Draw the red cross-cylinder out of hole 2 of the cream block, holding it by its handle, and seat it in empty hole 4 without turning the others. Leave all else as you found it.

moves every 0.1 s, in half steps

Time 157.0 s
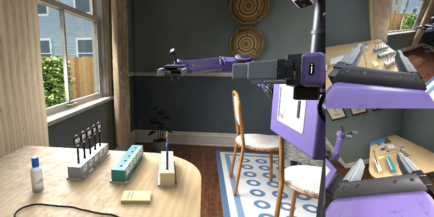C511 R505511532474507404404501526094e603502595 L536505377420507560560514578094e639560345

L500500500500500500460
L497508508498498496460
L492518519497496490460
L487534539494492479464
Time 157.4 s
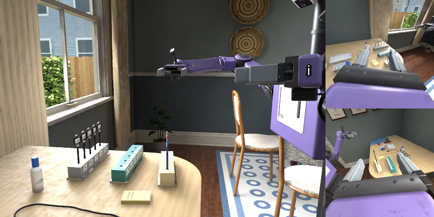C511 R505511532474507404404500526094e603502595 L535506379420510559560512579054e639560345

L479550554492488471500
L476562570491484463500
L473570578489482459500
L473574582490480457500
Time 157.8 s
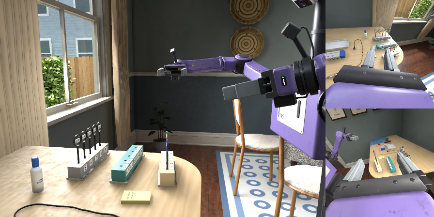C511 R505511532474507404404501526094e603502595 L531517391419531551554504584028e639553342

L473576582490480457500
L473576582489480459500
L473576582489478459500
L473576582489478461500
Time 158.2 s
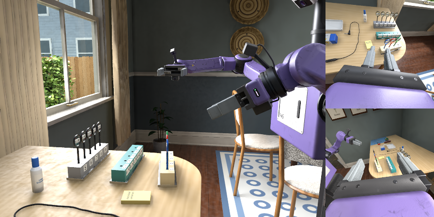C511 R505511532474507404404500526094e603502595 L526530405424553538544498590028e629539336

L473574584489476463500
L475574582491474465500
L475572582491472467500
L475572582491472469500
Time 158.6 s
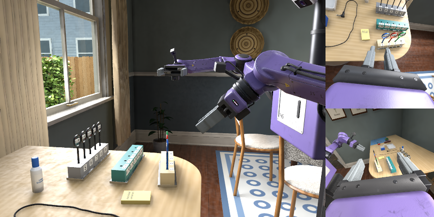C511 R505511532474507404404500526094e603502595 L522543419433570524529495596028e607523336

L475570582490474471500
L475572582490474471500
L475570582492472471500
L478566576492474475500e382458593
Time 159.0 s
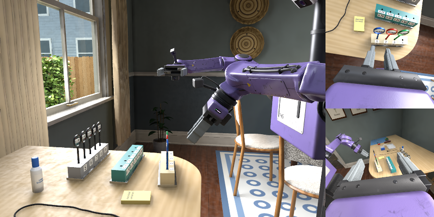C511 R505511532474507404404500526094e603502595 L518554431442581511515497599028e583509348

L480556569492476477500e400476588
L488542551493482483500e428488570
L491528535497488488500
L497516518499492494500
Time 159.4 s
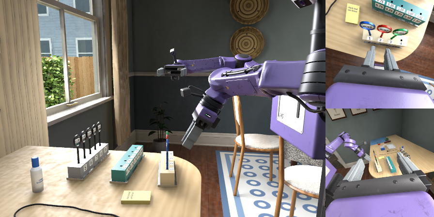C511 R505511532474507404404501526094e603502595 L515562442451587501502500600028e569506361

hold
L500502502
hold
hold
L486512499
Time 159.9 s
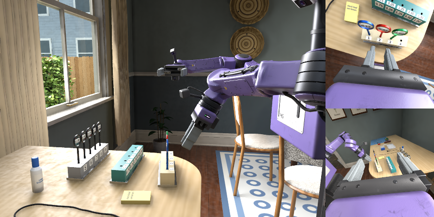C511 R505511532474507404404501526094e603502595 L515563442452587500501500600028e567506363

L470526499
L452540498
L444544499
L448542500
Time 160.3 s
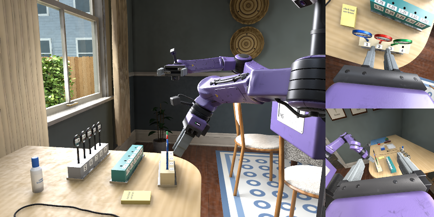C511 R505511532474507404404501526094e603502595 L507569442452588500501500600028e565508365

L458536500
L470526500
L480516498
L488508499
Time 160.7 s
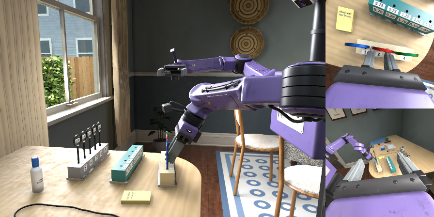C511 R505511532474507404404501526094e603502595 L501574442452588500501500600028e563511367

hold
hold
hold
L500500500500500500472
hold
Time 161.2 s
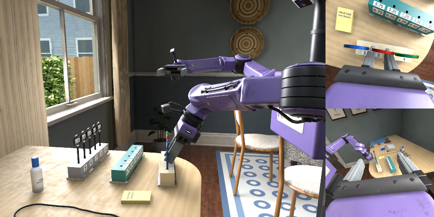C511 R505511532474507404404501526094e603502595 L501574442452587500501500600017e562511367

hold
hold
hold
hold
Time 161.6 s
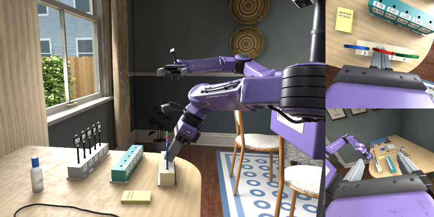C511 R505511532474507404404501526094e603502595 L501574442452587500501500600004e562511367

L502492500
L502482500
L500468500
L500458500
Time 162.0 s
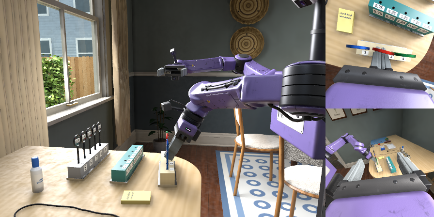C511 R505511532474507404404501526094e603502595 L501573442452587500501500600004e563510367

L500454500
L500454500
L500460500
L500470500
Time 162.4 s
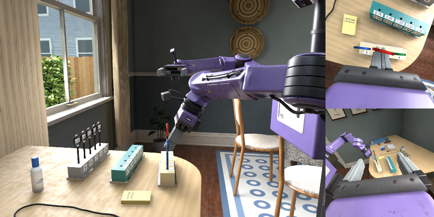C511 R505511532474507404404501526094e603502595 L501564442452588500501500600004e564507367

L500482500
hold
hold
hold
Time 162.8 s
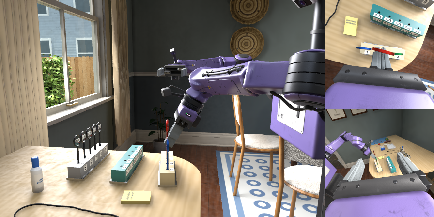C511 R505511532474507404404501526094e603502595 L501562442452588500501500600004e564506367

L516498501
L532498505
L549496518
L555496537
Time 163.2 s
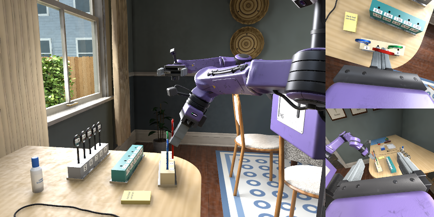C511 R505511532474507404404501526094e603502595 L506562444451587500501500600004e565505366

L543496560
L524498576
L499502584
L479504581
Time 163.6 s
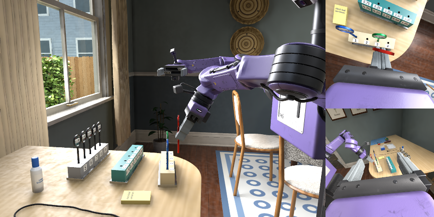C511 R505511532474507404404501526094e603502595 L510561456452588500501501600004e561503375

L463506561
L453506538
L456506516
L465504505
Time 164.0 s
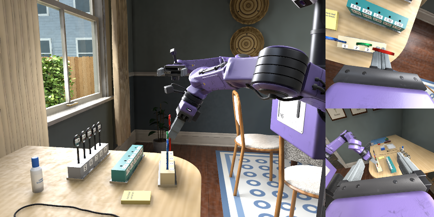C511 R505511532474507404404501526094e603502595 L503563463452588500501500600004e556504384

L480506500
L492508499
L498508500
L500508500
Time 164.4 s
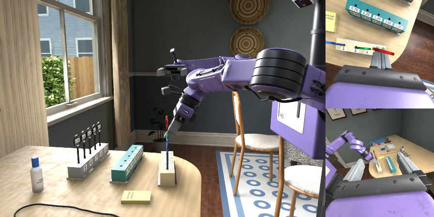C511 R505511532474507404404501526094e603502595 L501564463452588500501500600004e555505384

hold
hold
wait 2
L500502498
L504504498
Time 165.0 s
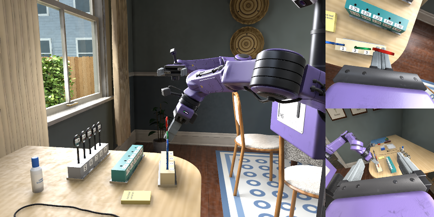C511 R505511532474507404404501526094e603502595 L501564463452588500501500600004e555505384

L504506498
L504508500
L502510500
L500514500
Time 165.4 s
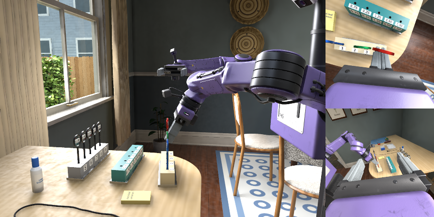C511 R505511532474507404404501526094e603502595 L502566463451587500501500600004e555505384

L500516500
L502518500
L502514500
L502514500500500498500
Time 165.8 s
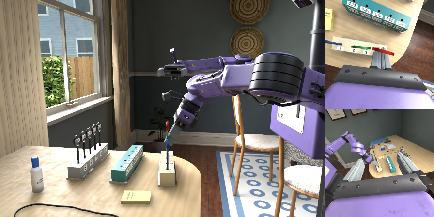C511 R505511532474507404404501526094e603502595 L501568463451587500501500600004e555507384

L502514498
L502514498
L502514498
L502512500
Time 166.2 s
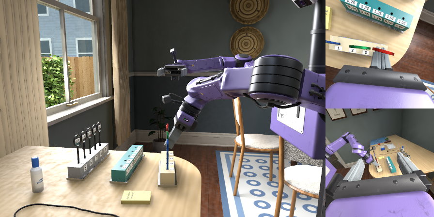C511 R505511532474507404404501526094e603502595 L502571463452588501501500600004e555508384

L502514500
L500514500
L500514500
L500512500
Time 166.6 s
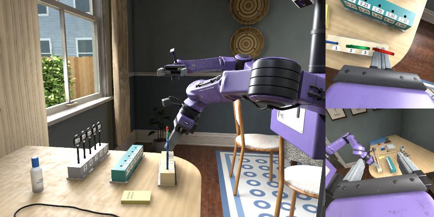C511 R505511532474507404404501526094e603502595 L502573463452588500501500600004e554509385

L500510500
hold
hold
hold
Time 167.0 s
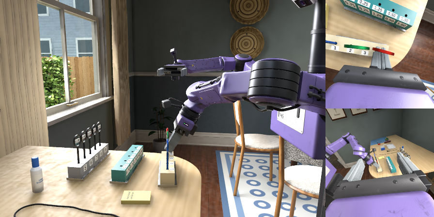C511 R505511532474507404404500526094e603502595 L502574463452588500501500600004e554509385

L500500500500500500528
hold
hold
hold
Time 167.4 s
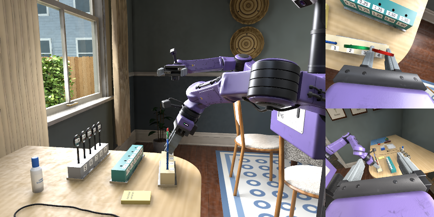C511 R505511532474507404404501526094e603502595 L502574463452588500501500600032e554509385

hold
hold
hold
hold
L516486497
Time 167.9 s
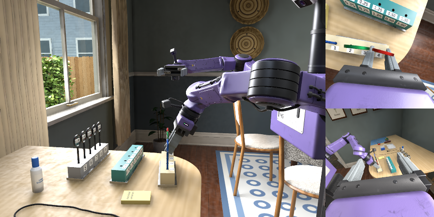C511 R505511532474507404404501526094e603502595 L502574463452588500501500600032e554509385

L534470497
L560446497
L578430499
L593416498
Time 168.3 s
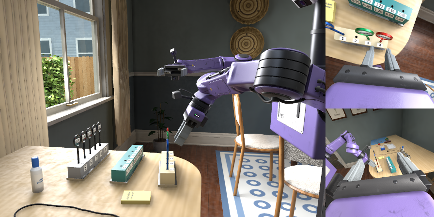C511 R505511532474507404404501526094e603502595 L512565463452587501501500600032e556505382

L596414498
L585426497
L566444498
L538466499
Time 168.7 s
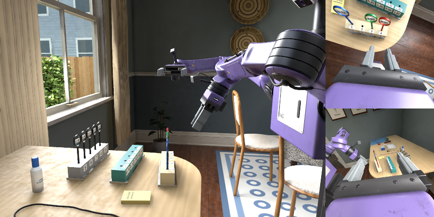C511 R505511532474507404404500526094e603502595 L525554462451587501501500600032e561497379

hold
L504496500
hold
hold
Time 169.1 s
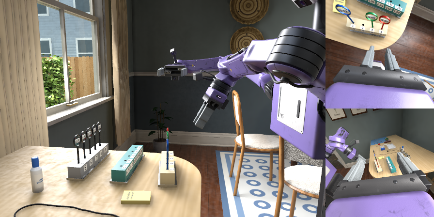C511 R505511532474507404404501526094e603502595 L527552462452588500501500600032e562496379

hold
hold
hold
hold
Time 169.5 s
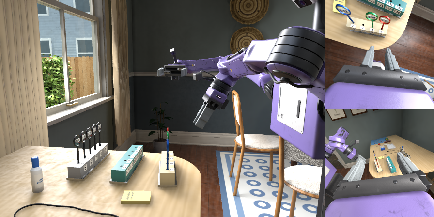C511 R505511532474507404404501526094e603502595 L527552462452588500501500600032e562496379

hold
hold
hold
hold
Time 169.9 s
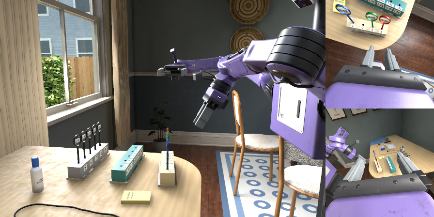C511 R505511532474507404404501526094e603502595 L527552462452588500501500600032e562496379

done
